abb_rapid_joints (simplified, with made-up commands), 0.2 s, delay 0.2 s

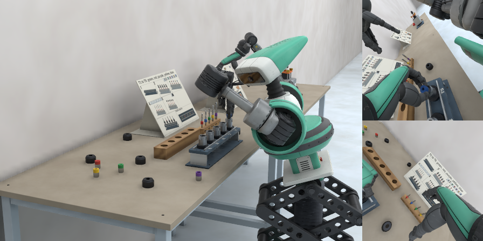R joints 145 101 -70 117 -77 106 -166, 359 -421 1062, 0 0 -100, 99 10 0, 96, tips 15 -12 123, 21 106 124, 4 106 125, -13 107 122, -28 104 102. L joints 143 4 -94 104 115 -42 10, 327 -229 936, 2 -4 -100, -1 100 -4, 12, tips 15 -33 124, 24 -59 125, 6 -62 125, -10 -43 56, -22 -42 51. Torso joints 104. Base. Camera 87 2038 1473, 19 -95 -24, -98 -20 0
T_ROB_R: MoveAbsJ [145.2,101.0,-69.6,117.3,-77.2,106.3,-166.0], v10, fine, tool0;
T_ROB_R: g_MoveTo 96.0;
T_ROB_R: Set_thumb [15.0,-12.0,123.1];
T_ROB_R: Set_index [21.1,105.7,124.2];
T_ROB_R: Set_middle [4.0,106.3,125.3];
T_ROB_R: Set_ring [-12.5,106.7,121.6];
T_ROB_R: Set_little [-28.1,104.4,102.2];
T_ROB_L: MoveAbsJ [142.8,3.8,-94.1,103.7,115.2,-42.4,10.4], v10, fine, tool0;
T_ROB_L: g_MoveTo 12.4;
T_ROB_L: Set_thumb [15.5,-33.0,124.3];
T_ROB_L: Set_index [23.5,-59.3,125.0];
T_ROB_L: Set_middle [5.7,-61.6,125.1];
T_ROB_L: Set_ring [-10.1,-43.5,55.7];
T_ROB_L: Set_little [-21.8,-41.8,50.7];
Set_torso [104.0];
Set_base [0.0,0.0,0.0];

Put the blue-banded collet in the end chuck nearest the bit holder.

T_ROB_R: Set_thumb [14.9,-12.0,123.1];
T_ROB_L: MoveAbsJ [142.5,3.6,-94.8,104.1,114.3,-41.7,10.9], v20, fine, tool0;
T_ROB_L: g_MoveTo 0.0;
T_ROB_L: Set_thumb [16.4,-48.8,119.3];
T_ROB_L: Set_index [22.7,-52.4,123.1];
T_ROB_L: Set_middle [5.6,-53.7,122.1];
T_ROB_L: Set_ring [-10.2,-43.7,55.5];
T_ROB_L: Set_little [-21.4,-41.8,50.7];
